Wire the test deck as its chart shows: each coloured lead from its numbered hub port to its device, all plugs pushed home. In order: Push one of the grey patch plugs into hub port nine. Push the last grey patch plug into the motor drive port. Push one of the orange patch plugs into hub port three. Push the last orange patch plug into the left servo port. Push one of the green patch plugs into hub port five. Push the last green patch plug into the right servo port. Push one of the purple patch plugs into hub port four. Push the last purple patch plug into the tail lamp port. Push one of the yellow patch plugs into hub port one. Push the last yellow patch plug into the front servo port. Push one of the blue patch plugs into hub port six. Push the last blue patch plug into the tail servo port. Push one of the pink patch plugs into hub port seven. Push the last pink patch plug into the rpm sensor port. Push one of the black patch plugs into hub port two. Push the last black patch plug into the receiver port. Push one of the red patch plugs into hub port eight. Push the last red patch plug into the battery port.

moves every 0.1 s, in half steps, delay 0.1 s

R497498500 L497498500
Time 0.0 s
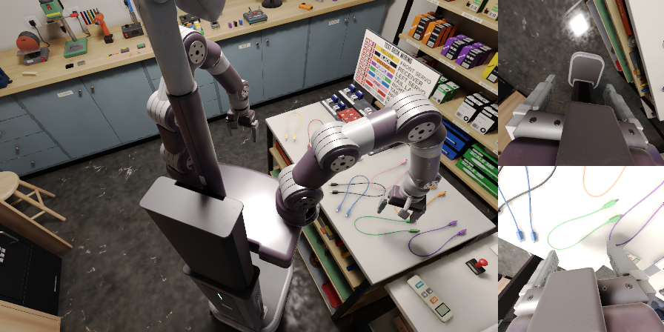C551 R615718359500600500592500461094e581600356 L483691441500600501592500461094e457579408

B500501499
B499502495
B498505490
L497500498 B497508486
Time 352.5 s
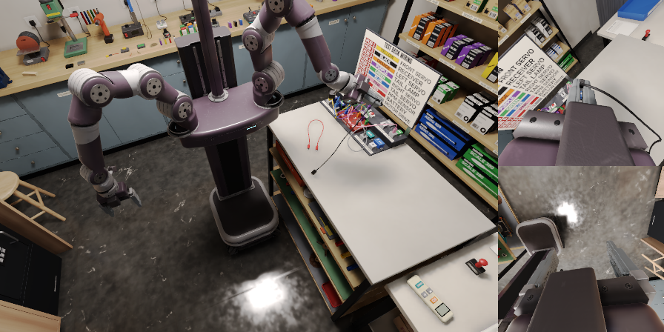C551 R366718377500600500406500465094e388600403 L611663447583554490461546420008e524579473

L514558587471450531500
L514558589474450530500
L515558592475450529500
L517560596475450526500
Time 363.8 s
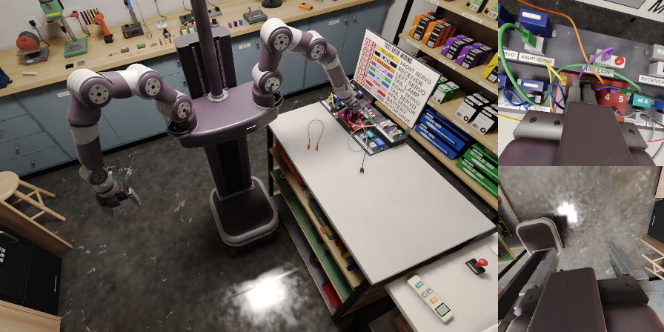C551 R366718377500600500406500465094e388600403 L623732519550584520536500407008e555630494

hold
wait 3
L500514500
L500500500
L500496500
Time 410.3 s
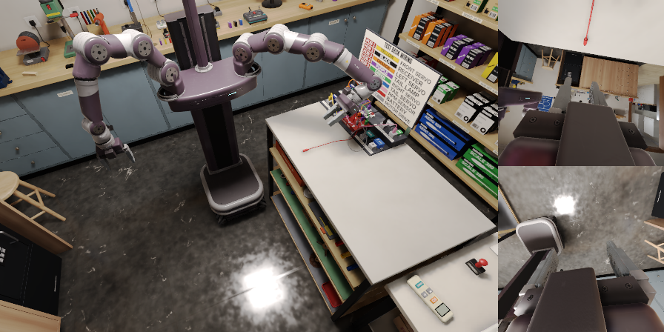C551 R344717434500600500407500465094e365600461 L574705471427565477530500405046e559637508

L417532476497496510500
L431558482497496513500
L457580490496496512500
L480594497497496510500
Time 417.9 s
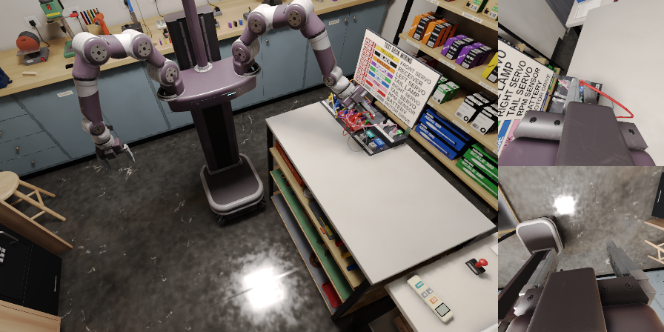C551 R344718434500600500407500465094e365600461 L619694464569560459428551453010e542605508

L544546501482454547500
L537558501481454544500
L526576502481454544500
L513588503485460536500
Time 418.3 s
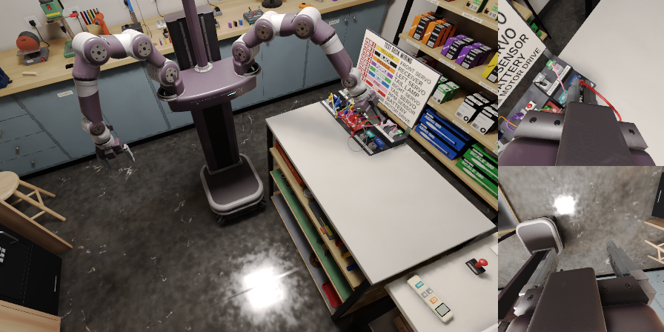C551 R344718434500600500407500465094e365600461 L629704464556577470437517424010e550615505

L505592504491476521500
L500584503
L499560502500500500500
L499536502
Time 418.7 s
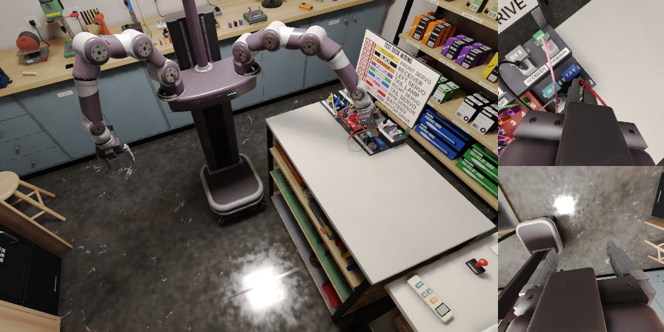C551 R344718434500600500407500465094e365600461 L631723464547585475452501412010e556631503

L498516503
hold
L499498502
hold
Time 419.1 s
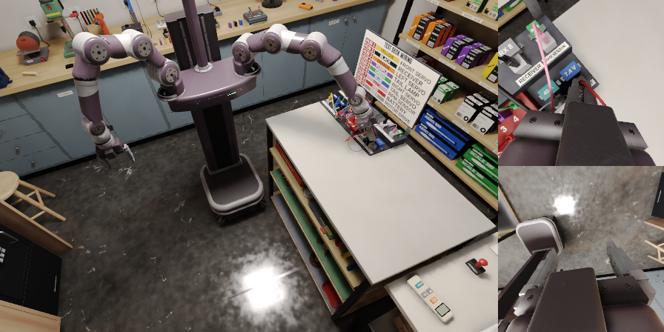C551 R344718434500600500407500465094e365600461 L631728464547584475451501413010e557635503

L499500502
L499506502498500499500
L499512502
L500516503
L502520501
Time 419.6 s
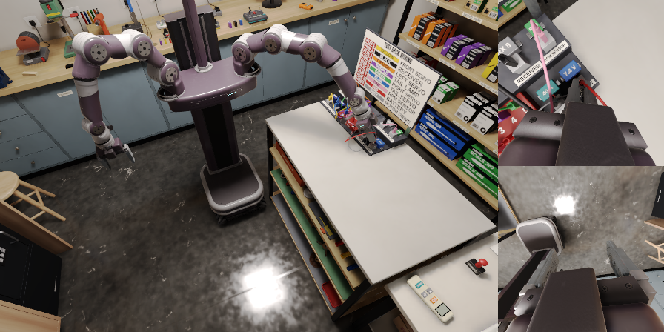C551 R344718434500600500407500465094e365600461 L631729464548584474451501413010e557636502

L500522500
L498524503
L498522503
L499520502
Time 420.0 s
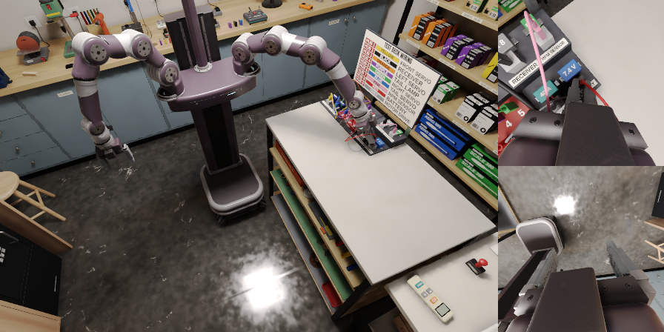C551 R343718434500600500407500465094e365600461 L631732464549583474451501413010e557639502

L499522502
L499520502
L498518503
L498522503
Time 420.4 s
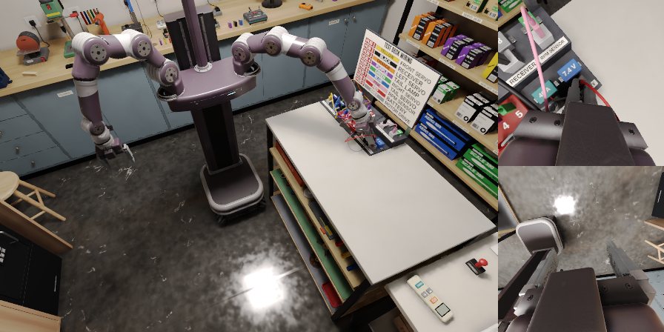C551 R343718434500600500407500464094e365600461 L632734464549583474451501413010e557640502

L498524503
L498526503
hold
hold
hold
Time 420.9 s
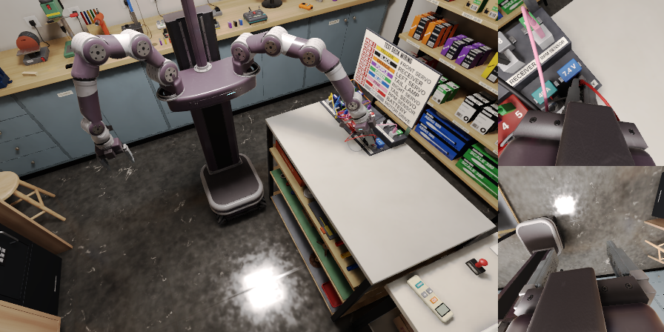C551 R343718434500600500407500465094e365600461 L632734464550583473451501413010e558641502

L498522503502500507500
L498508503
L498498503
hold
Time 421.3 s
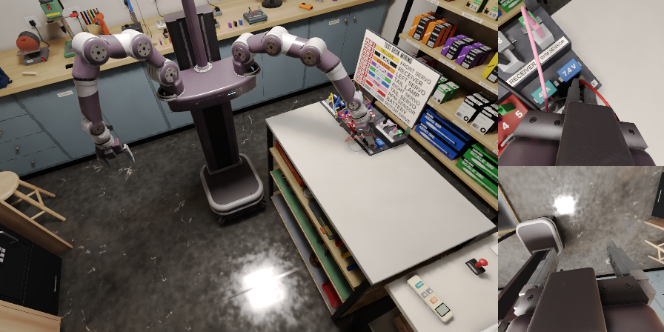C551 R344718434500600500407500465094e365600461 L632734464548584474451501413010e557640502

hold
hold
hold
hold
L498500503500500500510
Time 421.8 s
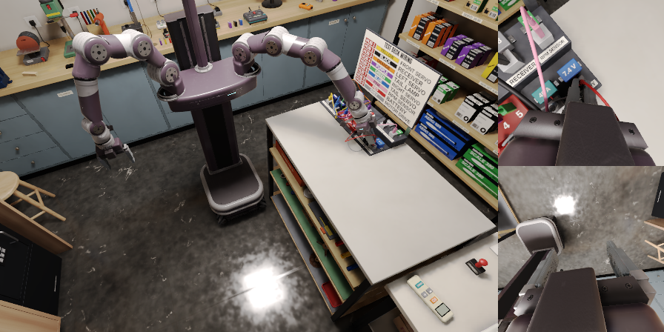C551 R344718434500600500406500465094e366600461 L632734464547584474451500413010e558640502

hold
hold
hold
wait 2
L498490503
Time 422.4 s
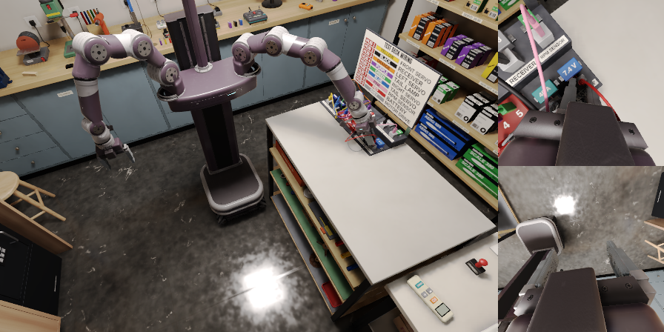C551 R344718434500600500407500465094e365600461 L631734464547584474451500413020e557640502

L490468507
L481440511
L479410514
L480384513
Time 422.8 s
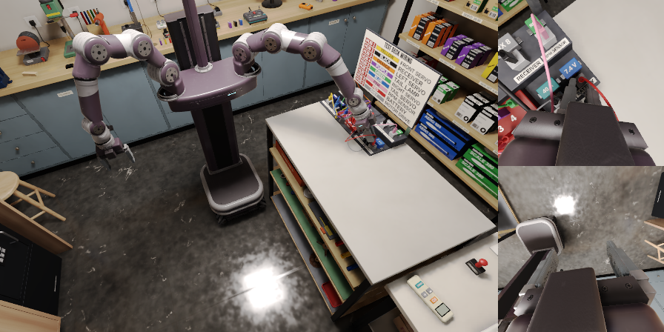C551 R344718434500600500407500465094e365600461 L630730465548584474451500413020e556633503

L485374509
L489376501501498506500
L475380493499488514500
L453400492499478522500
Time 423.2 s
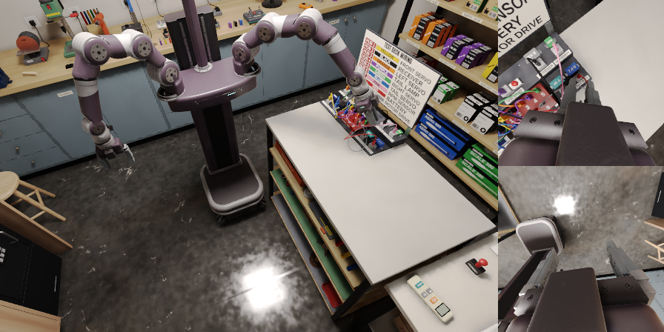C551 R344718434500600500407500465094e365600461 L626702467547584474452500412020e549612506

L427436499502470524500
L412472516504464524500
L417504545508460519500
L429522566509460515500
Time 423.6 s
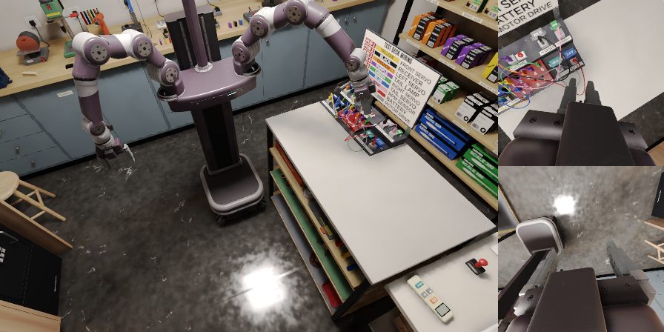C551 R344718434500600500407500465094e366600461 L612688467538591483472494404020e540599506

L439530572510464510500
L451526563509472505500
L465520546506482502500
L477512530503492502500
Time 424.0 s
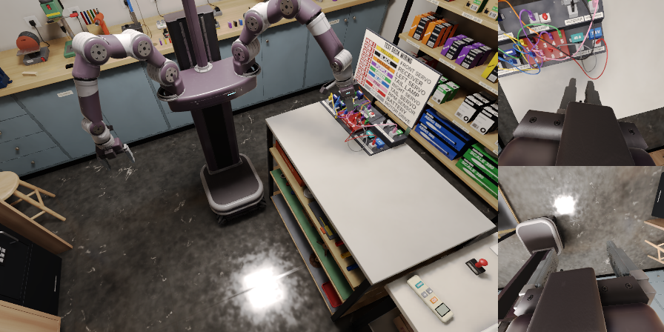C551 R344718434500600500407500465094e366600461 L599693480535594497498498400020e534595509

L488506516503496502500
hold
hold
hold
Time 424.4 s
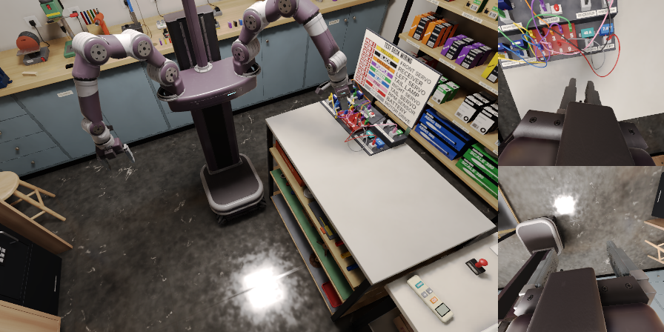C551 R344718434500600500407500465094e365600461 L596695483534594500502500400020e533594509

hold
hold
hold
L500498503500500500540
L500498503500500500540
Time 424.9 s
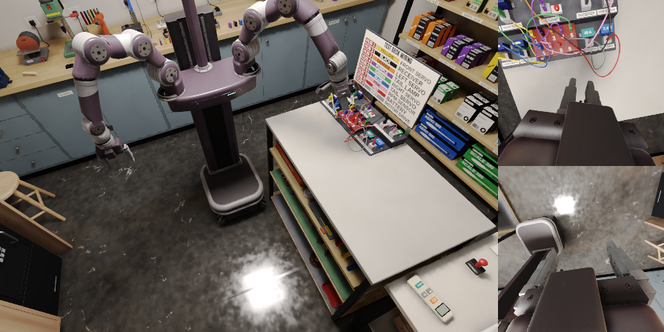C551 R344718434500600500407500465094e365600461 L596695483534594501502500400020e533594509

L500498503500500500540
L499498502500500500540
hold
hold
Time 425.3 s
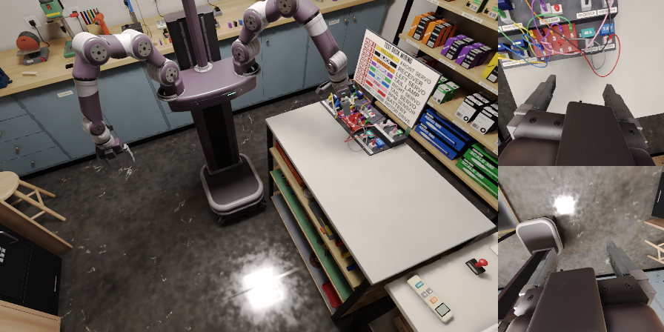C551 R344718434500600500407500465094e365600461 L596695483534594501502500400093e533594509

L500500503
hold
hold
hold
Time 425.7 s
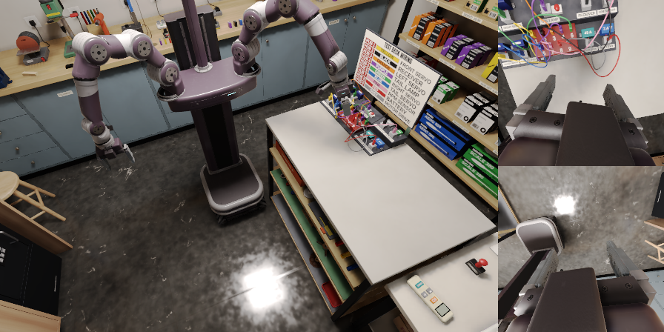C551 R344718434500600500407500465094e365600461 L596695483534594501502500400093e533594509

hold
hold
hold
hold
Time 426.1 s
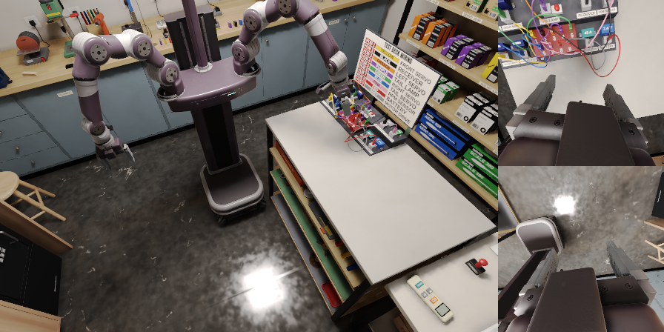C551 R344718434500600500407500465094e365600461 L596695483534594501502500400093e533594509

done
